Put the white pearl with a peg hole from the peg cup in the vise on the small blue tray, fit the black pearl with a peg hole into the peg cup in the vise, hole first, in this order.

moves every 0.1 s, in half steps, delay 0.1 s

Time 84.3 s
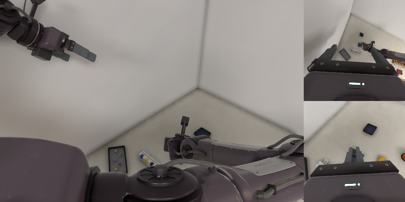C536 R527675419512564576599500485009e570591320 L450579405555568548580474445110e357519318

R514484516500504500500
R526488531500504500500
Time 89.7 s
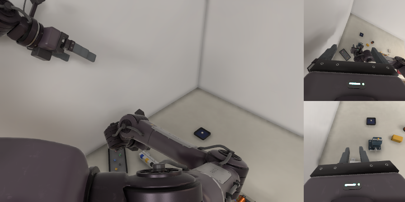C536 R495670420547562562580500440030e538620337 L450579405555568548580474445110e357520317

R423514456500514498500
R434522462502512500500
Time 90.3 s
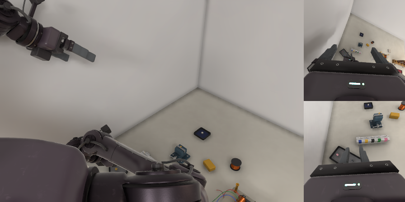C536 R473678408556562555570500429030e517629337 L450579405555568548580474445110e357520317

R469530482502504500500
R480520487500504500500
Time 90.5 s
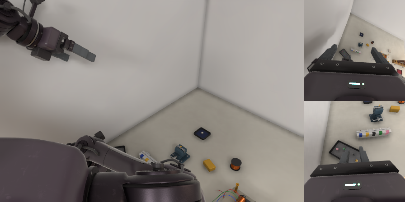C536 R468683405558561554568500427030e512630338 L450579405555568548580474445110e357520317

R491510491
hold
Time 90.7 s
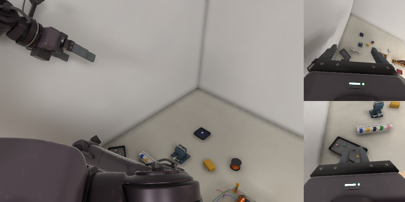C536 R465685404559561553567500426030e509630338 L450579405555568548580474445110e357520317

hold
hold
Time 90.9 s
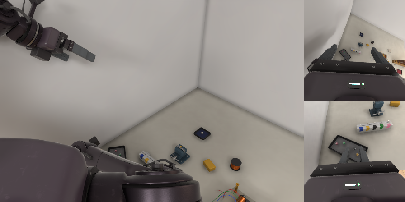C536 R465686403559561553567500426030e509630338 L450579405555568548580474445110e357520317

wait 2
R502500500
hold
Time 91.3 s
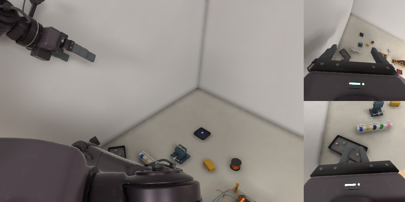C536 R465686403559561553567500426030e509630338 L450579405555568548580474445110e357520317

hold
R502498498
hold
R502498498500500502470
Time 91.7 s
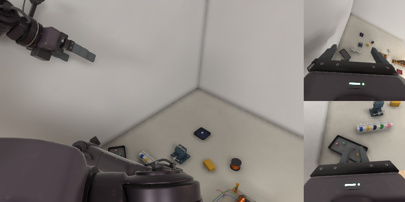C536 R465686404559561553567500426030e509630338 L450579405555568548580474445110e357520317

R502498500494494503500
R502500500488488504500
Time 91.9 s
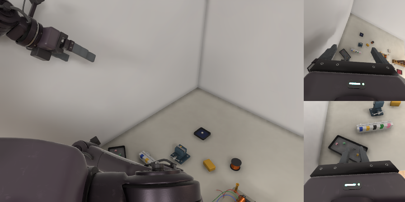C536 R465686404558562553568500426030e510630338 L450579405555568548580474445110e357520317

R504500499483482506500
R504500499479476507500
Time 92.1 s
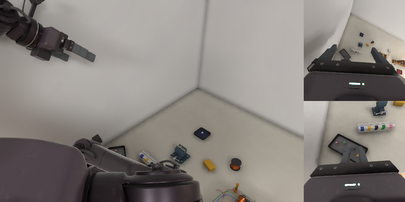C536 R465686404554566553572497430018e511630337 L450579405555568548580474445110e357520317

R504500501475474507500
R504500499475474509500
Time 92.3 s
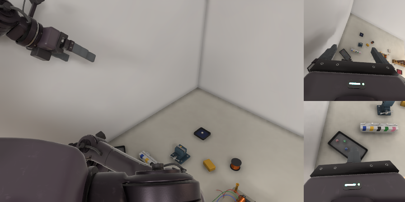C536 R466686404547572551578493438000e514631336 L450579405555568548580474445110e357520317

R504500501475474509500
R504500501475474509500
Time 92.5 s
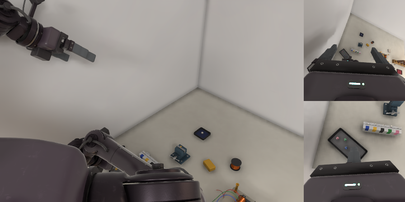C536 R466686404539579548584490447000e516633333 L450579405555568548580474445110e357520317

R502500500475474509500
R502500500477476507500
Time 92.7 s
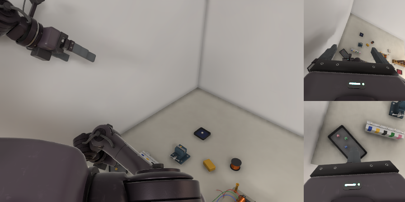C536 R467686405531584544590489457000e517634331 L450579405555568548580474445110e357520317

R504500501477476507500
R504500501475474509500
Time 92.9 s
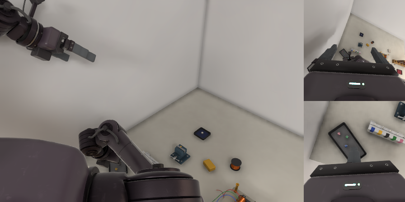C536 R467687405525589538594488467000e515636329 L450579405555568548580474445110e357520317

R504498501475474509500
R502498502475474507500e455508492
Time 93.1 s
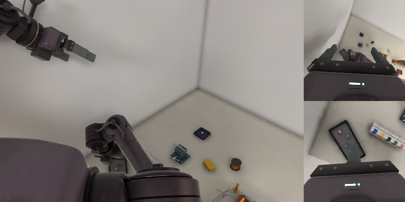C536 R467687405518593532597489478000e512637328 L450579405555568548580474445110e357520317

R502500500477474507500
R504500499477476507500e449500499
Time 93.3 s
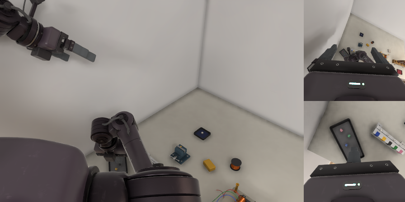C536 R468687406511597522599491492000e504638327 L450579405555568548580474445110e357519318

R504498501477476507500
R504500499475474507500e451488513
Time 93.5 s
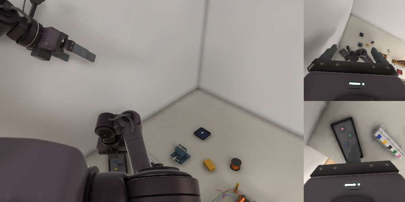C536 R468687406507599516600493499000e501638326 L450579405555568548580474445110e357519317

R504500501479476507500
R504502497483482506500e478484517
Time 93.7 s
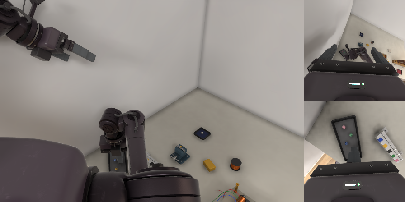C536 R468687406503600507599497510000e495637327 L450579405555568548580474445110e357519317

R502504498490488503500
R502508498496494501500
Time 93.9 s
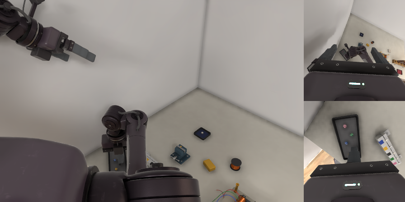C536 R469688406500600501599500516000e492636329 L450579405555568548580474445110e357519317

R504508497
R502504498
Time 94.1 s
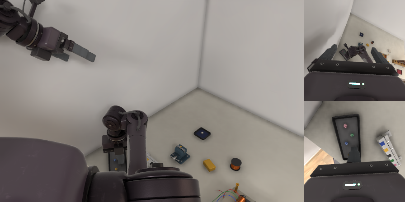C536 R469689406500600500598500518000e493635330 L450579405555568548580474445110e357519317

hold
R500500498
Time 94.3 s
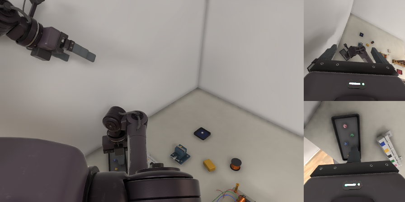C536 R469690406500600500598500518000e493635330 L450579405555568548580474445110e357519317

hold
hold
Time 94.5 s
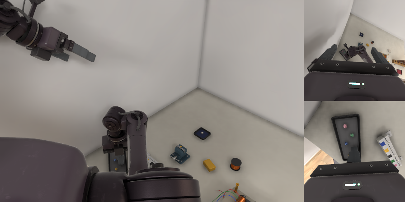C536 R469690407500600500598500518000e493635330 L450578405555568549580474445110e357519317

hold
hold
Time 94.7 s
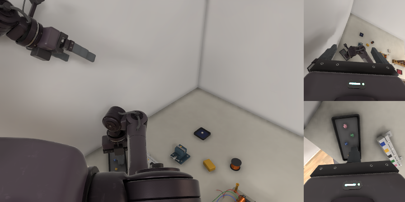C536 R469690407500600500598500518000e493635330 L450579405555568548580474445110e357519317

R502502498
hold
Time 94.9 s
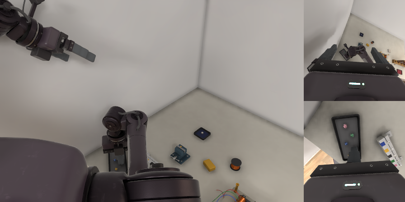C536 R468690407500600500598500518000e493635330 L450579405555568548580474445110e357519317

hold
hold
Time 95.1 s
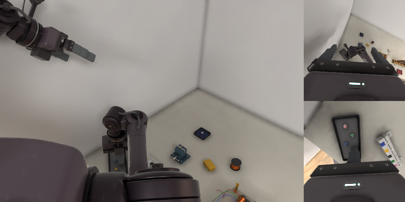C536 R469690407500600500598500517000e493635330 L450578405555568548580474445110e357519317

R497502494
R493502491
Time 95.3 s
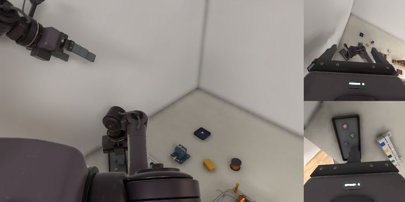C536 R468690407500600500598500517000e494635330 L450579405555568548580474445110e357519318

R490502489
R489502489
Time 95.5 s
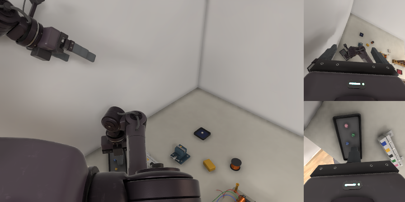C536 R468690406500600500598500517000e493635330 L450579405555568548580474445110e357519318

R489502489
R490502489
